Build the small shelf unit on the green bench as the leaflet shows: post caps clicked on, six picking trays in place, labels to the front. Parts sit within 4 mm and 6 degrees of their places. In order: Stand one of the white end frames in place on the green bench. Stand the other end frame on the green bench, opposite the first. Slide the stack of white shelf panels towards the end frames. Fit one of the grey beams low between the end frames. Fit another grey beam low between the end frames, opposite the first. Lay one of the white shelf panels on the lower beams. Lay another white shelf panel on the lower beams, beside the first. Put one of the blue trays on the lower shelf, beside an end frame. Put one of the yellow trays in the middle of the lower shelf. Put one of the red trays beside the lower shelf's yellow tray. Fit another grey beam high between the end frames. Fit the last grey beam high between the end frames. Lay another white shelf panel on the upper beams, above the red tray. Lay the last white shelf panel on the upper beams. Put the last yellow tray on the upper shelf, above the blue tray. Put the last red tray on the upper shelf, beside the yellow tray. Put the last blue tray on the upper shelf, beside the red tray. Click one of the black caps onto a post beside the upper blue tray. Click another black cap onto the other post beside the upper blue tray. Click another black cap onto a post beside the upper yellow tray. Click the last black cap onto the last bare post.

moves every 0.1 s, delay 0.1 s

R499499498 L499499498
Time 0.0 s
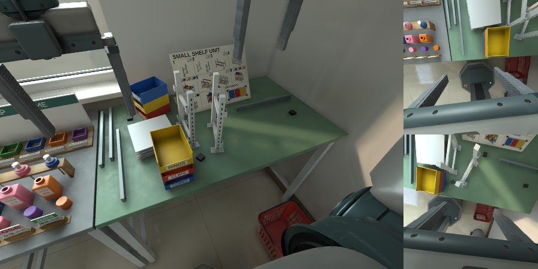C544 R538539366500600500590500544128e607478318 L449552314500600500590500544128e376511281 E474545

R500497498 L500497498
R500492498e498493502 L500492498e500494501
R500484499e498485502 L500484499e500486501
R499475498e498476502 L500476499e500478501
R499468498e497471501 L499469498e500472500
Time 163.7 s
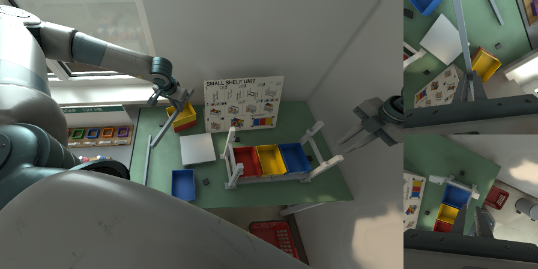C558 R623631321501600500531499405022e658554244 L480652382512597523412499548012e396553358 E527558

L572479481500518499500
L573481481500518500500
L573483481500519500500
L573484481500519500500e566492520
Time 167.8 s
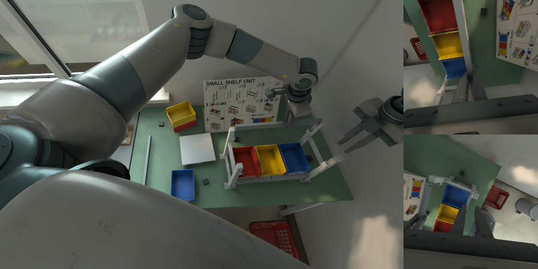C558 R622631321500600500531500405022e657553244 L591647356526596502492500600012e491557362 E527558

hold
L498503499
hold
hold
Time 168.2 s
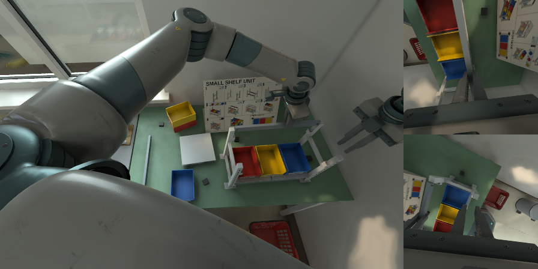C558 R622631321500600500531500405022e657553244 L591649356526596503492500600012e492558362 E527558

hold
L499499499499500500500
L499501499
L498507499
L498514499e504508497
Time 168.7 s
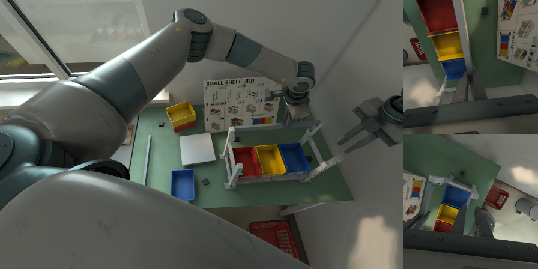C558 R622631321500600500531500405022e657553244 L591650356526596502492500600012e492559362 E527558

L498521500
L498523500
L498520500
L498514499
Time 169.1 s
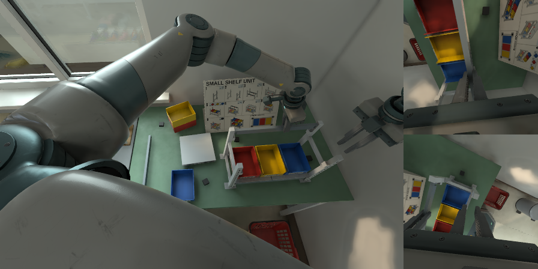C558 R622631321500600500531500405022e657553244 L591656356526596502492501600012e493563361 E527558

L498510499
L498508499
L499509499
L499510499
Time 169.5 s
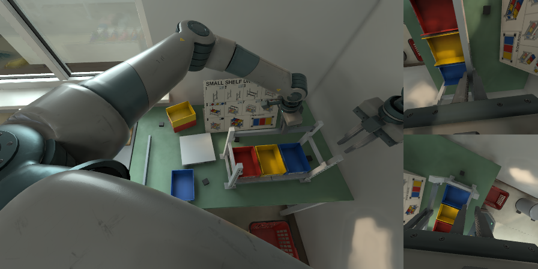C558 R622631321500600500531500405022e657553244 L591660356526596502492501600012e493565361 E527558

L499511499
L498511499
L498508499
hold
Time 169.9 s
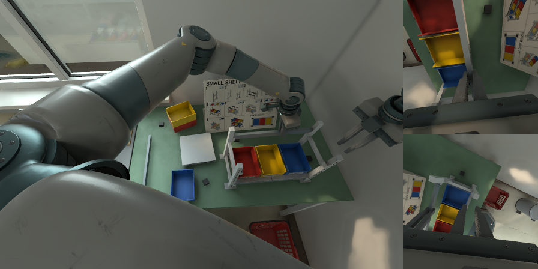C558 R622631321500600500531500405022e657553244 L591664356526596502492500600012e493568360 E527558

hold
hold
L498499499500500500520
hold
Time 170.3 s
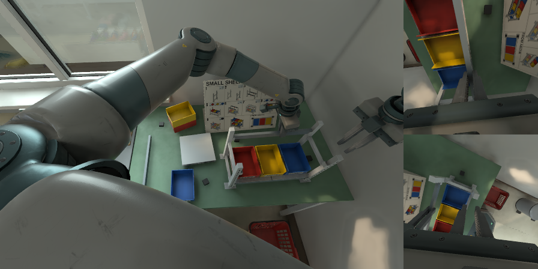C558 R622631321500600500531500405022e657553244 L591665356526597502492500600015e494568360 E527558

hold
hold
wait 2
R505499502 L498490499
R514499505 L496479499
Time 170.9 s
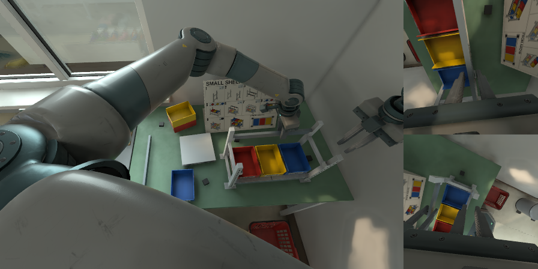C558 R623631321500600500531500405022e657553244 L590665356526597502492500600032e494568360 E527558

R530499510501500500500 L487464497500503499500
R543499515 L475455495500506499500
R551499518 L457456491500512500500
R553498519 L443462488500516500500
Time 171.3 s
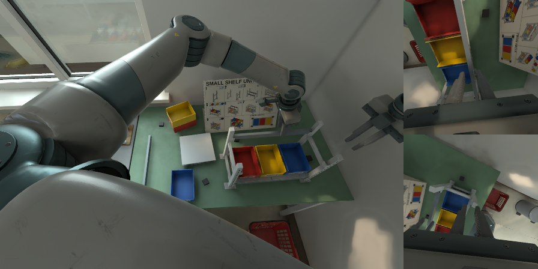C558 R635631326500600500531500405022e657554244 L584653355527596501497500600032e486559365 E527558

R544498516 L433470486499520500500e442474520
R533498511 L428475485499521500500e439477517
R519499506 L426478485499521501500e436480514
Re498500506 L424482484499521501500
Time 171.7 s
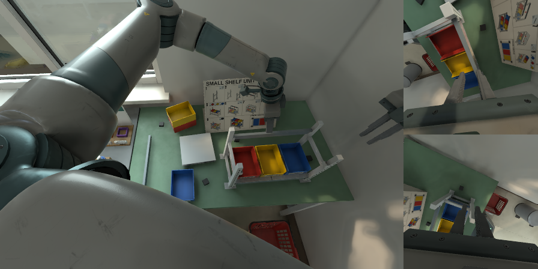C558 R648630330500600500532500405022e657553245 L563644350527596495519500598032e466551370 E527558

L424485483499521501500
L424488483499522501500
L423494483499522501500
L423499484500522501500
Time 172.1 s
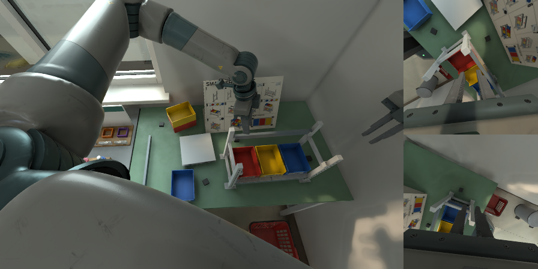C558 R649631330500600500531500405022e657554245 L540640346524596489541500591032e445547372 E527558

L424509485500521501500
L426519485500521501500
L429529485499520501500
L431534485499519501500e448515487
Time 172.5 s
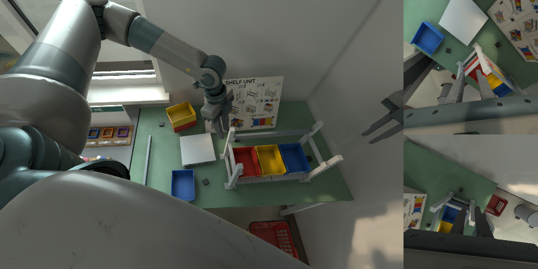C558 R649631330500600500531500405022e657554245 L516645341521597484561500579032e424550369 E527558

L433537486499518500500e450514485
L434538486500518500500
L435539486500518500500
L435540486500518501500
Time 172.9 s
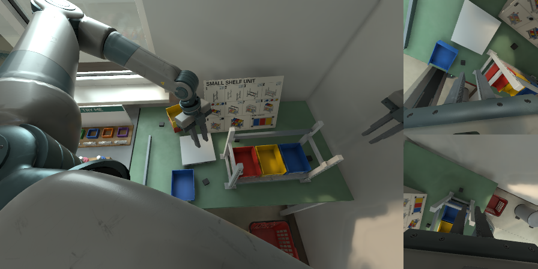C558 R649631330500600500531500405022e657554245 L495657337518596480576500565032e408554364 E527558

L436541487500518501500
L436541487500518501500e459521476
R500499499 L436541487500518500500
L436541487500518500500e460521472
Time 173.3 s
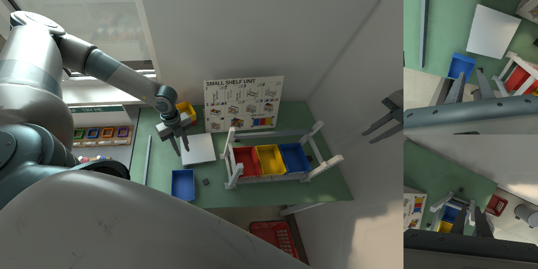C558 R649631330500600500531500405022e657554245 L475670333513596477588500548032e394561356 E527558

L436541487500518500500e465518473
L436541487500518500500e468515474
L436540487501518500500e470513474
L435540487501518501500e473512475
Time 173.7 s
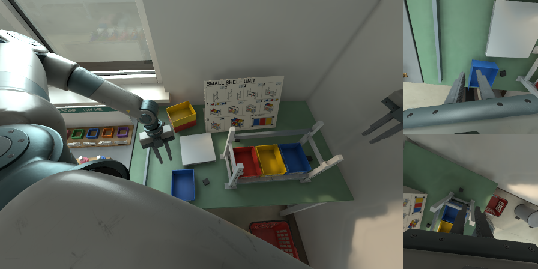C558 R649631330500600500531500405022e657554245 L455684329508596474595500530032e383566347 E527558

L436539487501518501500
L438537488500517501500
L448531490500514500500e484507483
L461523492500511500500e488508486
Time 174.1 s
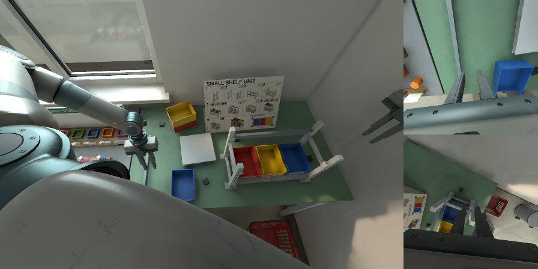C558 R649631331500600500531500405022e657554246 L435696326503596473599500511032e376568340 E527558

L476513495
hold
hold
hold
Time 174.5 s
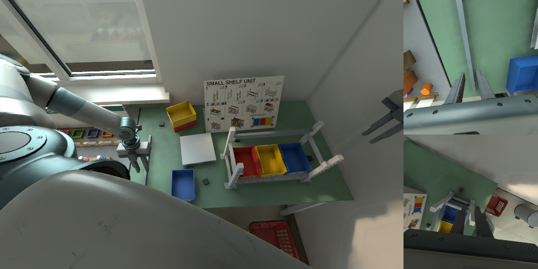C558 R649631331500600500531500405022e657554246 L429700325502596473600500505032e373570338 E527558

hold
hold
hold
L502500498
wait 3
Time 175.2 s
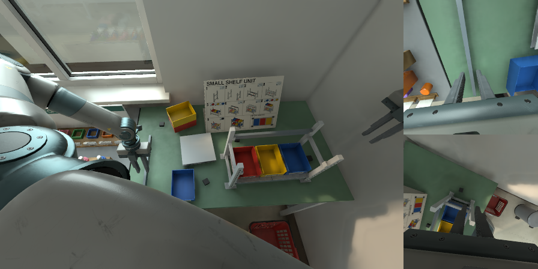C558 R649631331500600500531500405022e657554246 L429700325501596473600500506032e373570338 E527558

hold
L500506499
L500514499501500500500
L499525499
L500532499
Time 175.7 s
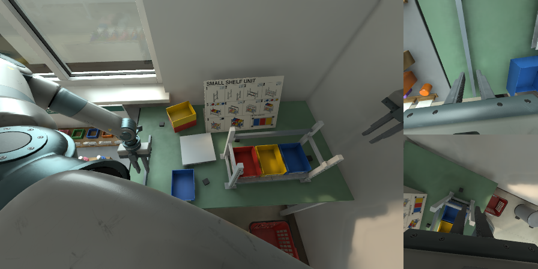C558 R649630331500600500531500405022e657554246 L429702325501597474600500506032e375572339 E527558

L500530499
L500525499
L500515499
hold
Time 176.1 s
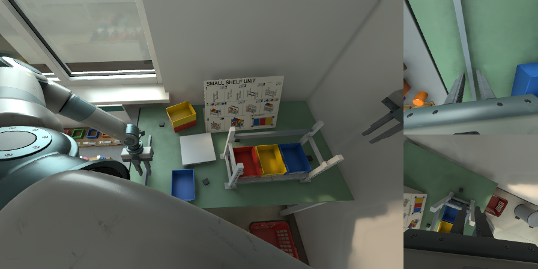C558 R649631331500600500531500405022e657554245 L429712324501597474600500506032e379578340 E527558

hold
L500500499501500500468
hold
L500499499
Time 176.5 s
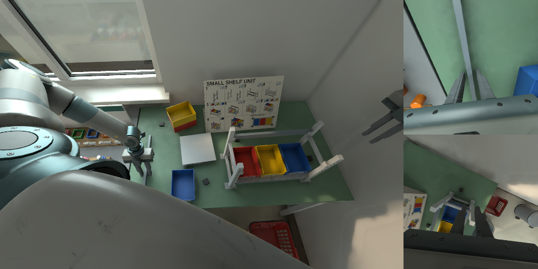C558 R649630331500600500531500405022e657554246 L429713324501597474600500506011e379578341 E527558

hold
L500498499
L500493499500500500500
L500485500
L500476500
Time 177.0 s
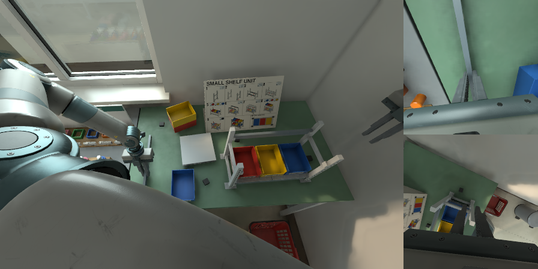C558 R649631330500600500531500405022e657554245 L429712324501597474600500506012e379577340 E527558

L500470499
L500469499
L499474498
L500482499
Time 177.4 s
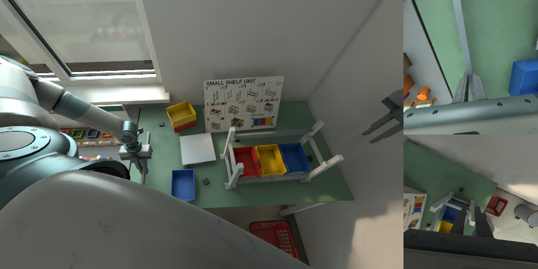C558 R649630331500600500531500405022e657554246 L429703325501597475600500506012e374572338 E527558

R500499499
hold
hold
hold
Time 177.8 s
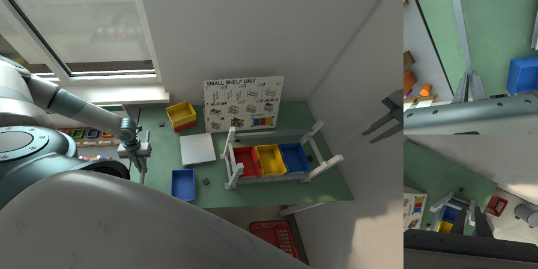C558 R649630331500600500531500405022e657554246 L429701325501597474600500506012e373571337 E527558

hold
L506493498501502500500e506498506
L514485497501505500500e507498507
L528473497500509500500e512496513
L540463496500512500500
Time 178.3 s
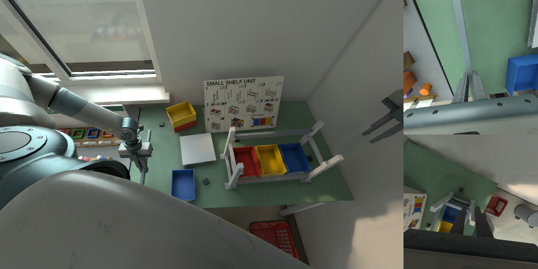C558 R649630331500600500531500405022e658554246 L433697324500597475600500501012e375570339 E527558

L548455495500515500500
L551451494500516500500
L551450494500517500500
L551449494500517500500
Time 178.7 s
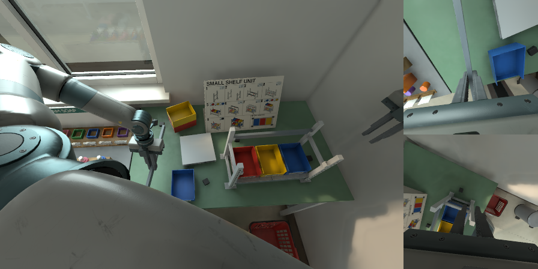C558 R649631331500600500531500405022e657554246 L449682323496597475599500484012e382569346 E527558

L550448494500516500500e543491533
L550447494500516500500
L549446494500515500500
L548445494499515500500
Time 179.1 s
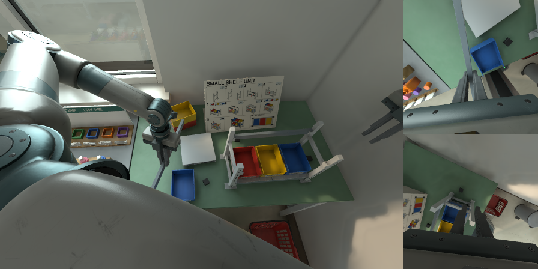C558 R649630330500600500531500405022e657554245 L465666322492597476594500467012e395566356 E527558

L548445495500515500500
L548446495500515500500
L551450495500516500500e567474528
L555455494500517500500
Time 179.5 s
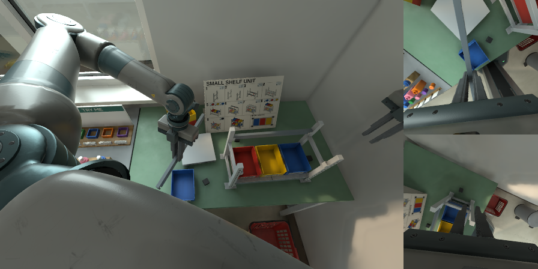C558 R649630330500600500531500405022e657554245 L481649320488597478587500452012e414559366 E527558

L560462494500519500500
L564469494500520500500
L567475494500521500500
L568481493500522500500e588488504
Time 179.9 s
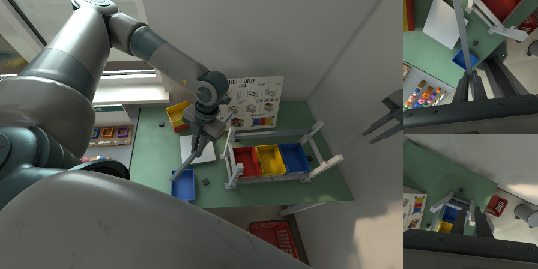C558 R649631330500600500531500405022e657553245 L501638319482597481575500434012e440553372 E527558

L570489493500522499500e586492498
L570496493500522499500
L570503493500522499500
L570508494500522499500
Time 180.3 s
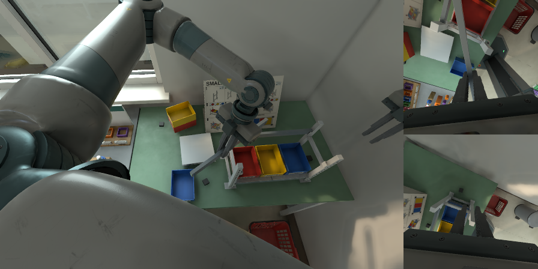C558 R649631330500600500531500405022e657553245 L523636317478596485556500417012e468551370 E527558

L570510494501522499500
L570509495501522499500
L571505495501522498500
L571503495501522498500e566502468
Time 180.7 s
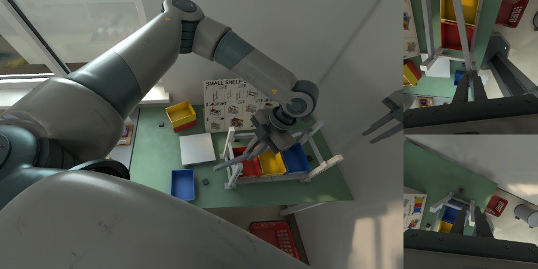C558 R649631330500600500531500405022e656553245 L546639315474596491534500406012e492554363 E527558

L569502495501521498500e563501465
L564503496501520499500
L547508497501515499500
L528513498
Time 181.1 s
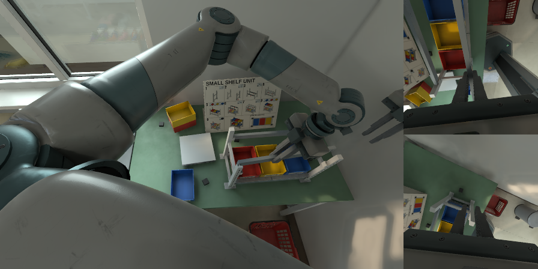C558 R648631330500600500531500405022e656553245 L567640314473596497512500401012e511555352 E527558

L511512500
hold
hold
L499499500500500499500
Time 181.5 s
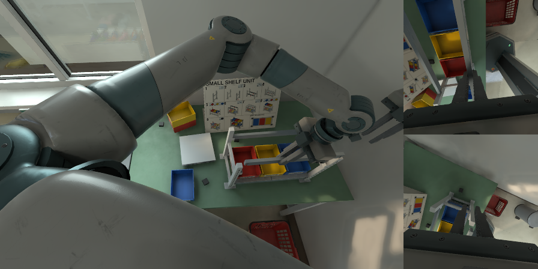C558 R648631330500600500532500405022e656553245 L571643314474596498509500400012e513557349 E527558

hold
hold
L498500500
L498501500
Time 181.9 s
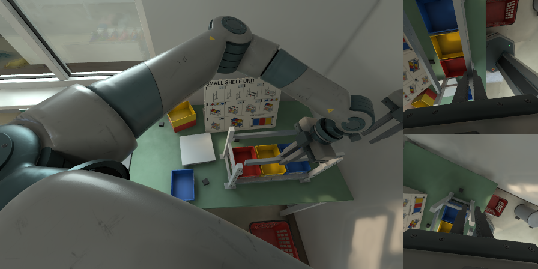C558 R648631330500600500531500405022e656553245 L571643314474597498509500400012e513557350 E527558

L497502501499500499500
L497503500
L498504500
L498506499
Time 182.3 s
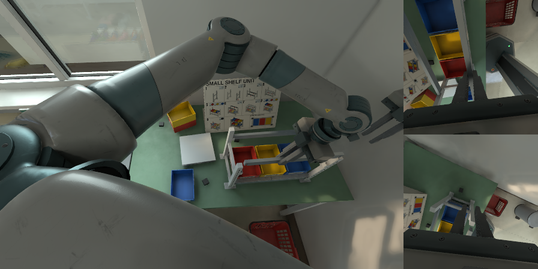C558 R648631330500600500531500405022e656553245 L571645314474597497509499400012e512558350 E527558

L498508500
L498509499
L498508500
L499507500
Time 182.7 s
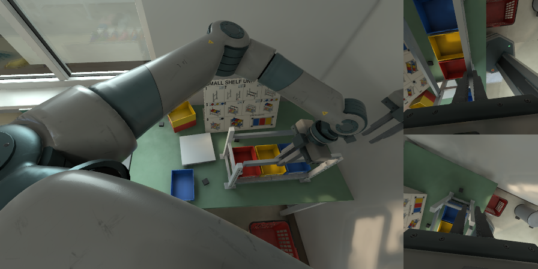C558 R648631330500600500531500405022e656553245 L570648314474597497509499400012e512560350 E527558

L499505500
hold
hold
hold
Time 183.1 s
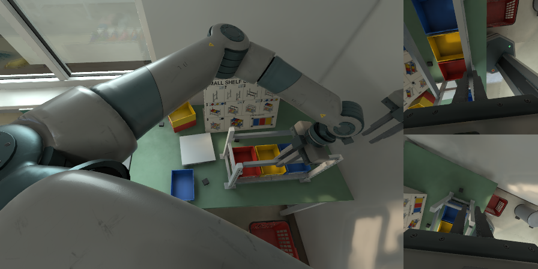C558 R648631330500600500531500405022e656553245 L570649314474597497509499400012e513561349 E527558

hold
hold
L498498499
L497498499
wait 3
L498500500
L498502500501500500500
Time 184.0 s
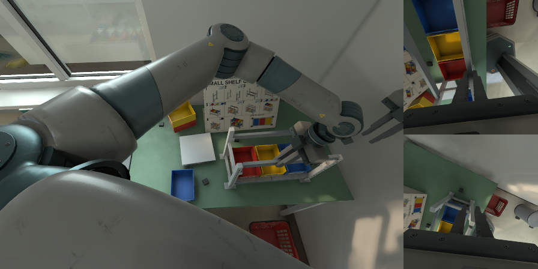C558 R648631330500600500531500405022e656553245 L570649314475597497509499400012e512561350 E527558

L498508500
L498515500
L498521499
L498524499
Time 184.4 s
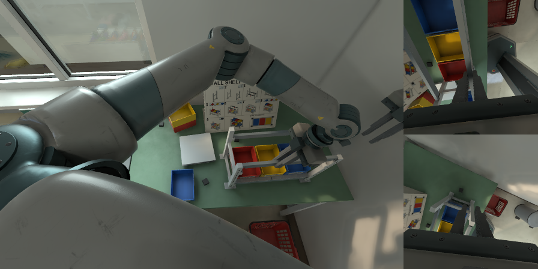C558 R648631330500600500531500405022e656553245 L570653314474597498509500400012e513563349 E527558

L498520499
L498516499
L498511499
L498509499
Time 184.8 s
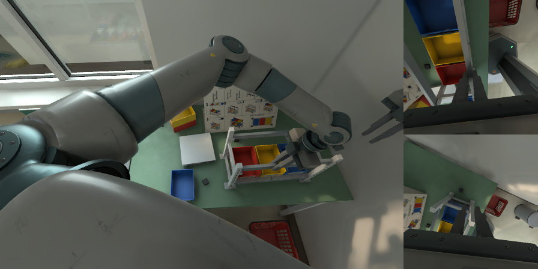C558 R648631330500600500531500405022e656553245 L570659314474597498509500400012e513567348 E527558

L498509499
L498510500
L498511500
L498511500
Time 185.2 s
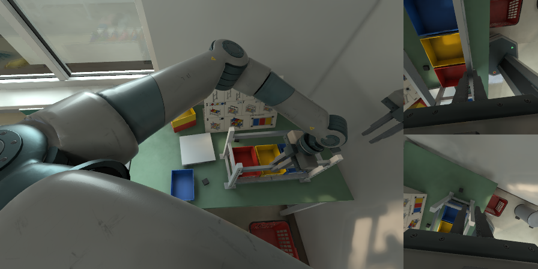C558 R648631330500600500531500405022e656553245 L570663314474597498509500400012e513569347 E527558

L498508499
hold
hold
hold
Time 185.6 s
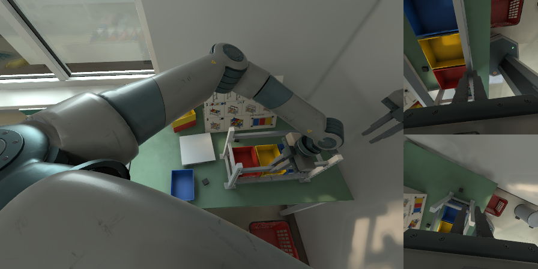C558 R648631330500600500531500405022e656553245 L570665314475597498509500400012e513571347 E527558

L498500499500500500520
hold
hold
hold
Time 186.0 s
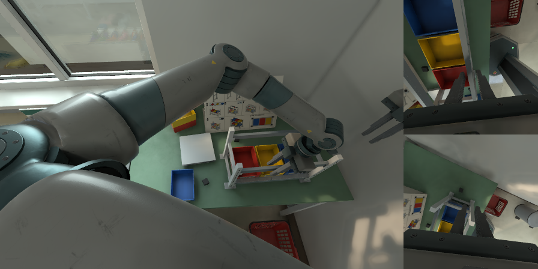C558 R648631330500600500531500405022e656553245 L570666314474597498509500400032e513571347 E527558

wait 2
L498490500
L496479502500500499503
L490463507500496499500
R497499499 L483452513500491499507
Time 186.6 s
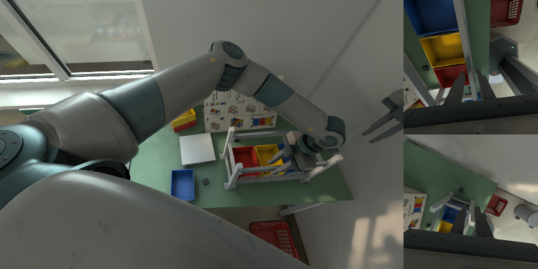C558 R648631330500600500531500405022e656553246 L569660315475597498510500400035e512568349 E527558

R489501500500498500500 L473447521500486499500
R478504500500495500497 L466447528500481499505
R461508500500490500500 L460452533500479499500
R445512500500486499500 L457459535500477499505
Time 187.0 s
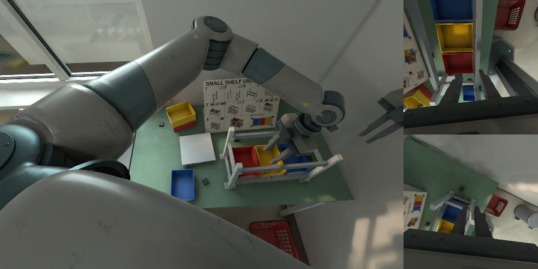C558 R643632331500600500536500407019e656554246 L560644323478597494528500404045e499557359 E527558

R434516500500483499500e492507520 L456471536500476499500
R430517501501481499495 L457482536501475499505e444487523
R428517501501481500500 L456493536501475499500e443492520
R428517500500481500500 L456498537501475499505
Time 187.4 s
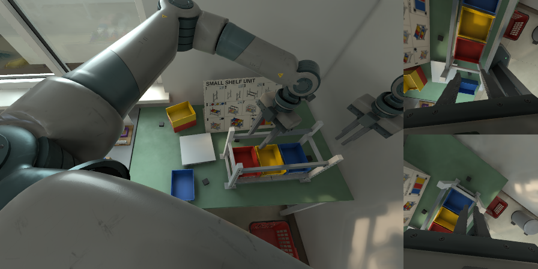C558 R622638331502600501553500416014e654557252 L547637335482598489553500415055e480552367 E527558

R427518500500481500500 L455500537501475499500
R427518500500481500496 L455499538501475499506
R426518500501481500500 L455498538501475499500
R426518500501481500500 L455498538501475499505
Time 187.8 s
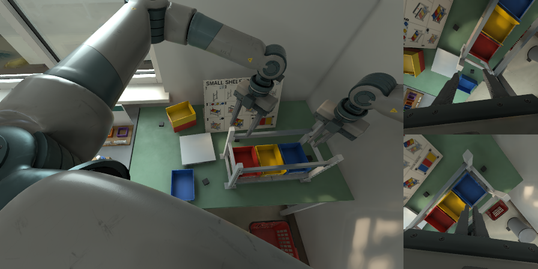C558 R599643331502600502570500429010e648561263 L533636347487598486574500433065e460551371 E527558

R427518500501481500500 L456502538501475499500
R427518500501481500500 L457510537501475499505e447504500
R428518501501481499500 L457522537502476499500e453508498
R427517500501481499497 L457533537502476500504
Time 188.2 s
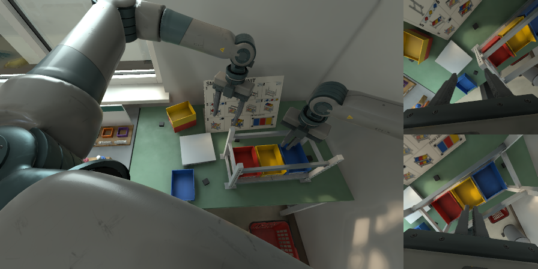C558 R576650332502600503584500445010e639567276 L520639359492598483590500456075e442552372 E527558

R427517500501481500500 L458542537502476500500
R427514501501480500495 L460547536502477500500
R427513500501480500500 L462551533502478500500
R427512500501480500500 L465554531502480500500
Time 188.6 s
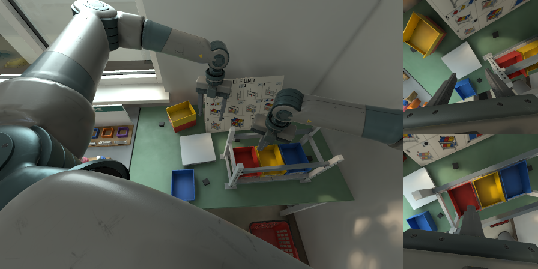C558 R553655332502600504594500465000e625572289 L507654371497599483598500481079e430559369 E527558

R428513500501480500500 L467556530502481500500
R429517500501481500500 L468558528502482500500
R433526500501482500500 L470560527503482500500
R437535499501484501500 L472561524503483500500e495530492
